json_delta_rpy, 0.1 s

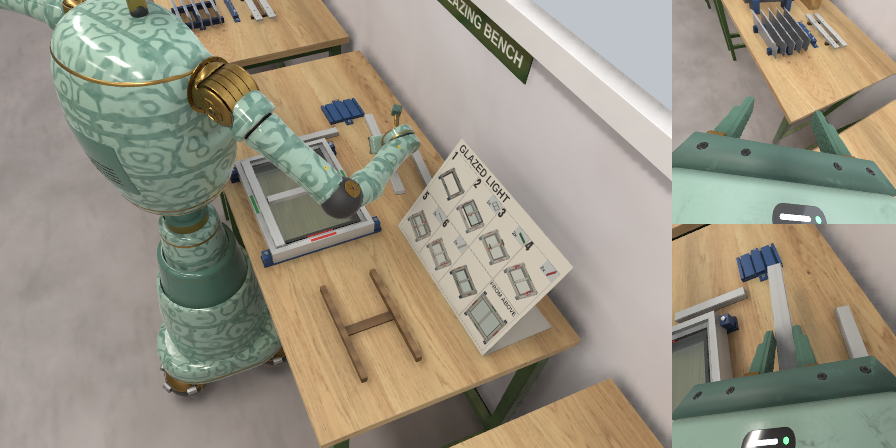R 473 -342 954, 47 59 -65, 79 -62 0, 25. L 341 506 1044, 74 35 -58, 42 -91 -2, 80. Base. Camera -552 -998 2017, 50 41 -76, 63 -78 0

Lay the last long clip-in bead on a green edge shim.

{"right": {"position": {"x": -21.1, "y": 5.8, "z": 2.3}, "rotation": {"roll": -0.3, "pitch": 0.2, "yaw": 1.1}, "grip": 0.00}}
